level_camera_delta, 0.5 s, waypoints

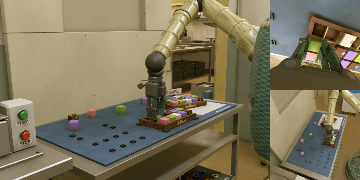R 85 363 1268, 0 100 0, 67 0 74, 35. Camera 427, 0 19 98, 100 2 0

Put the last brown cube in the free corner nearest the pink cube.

R499505499500501500517
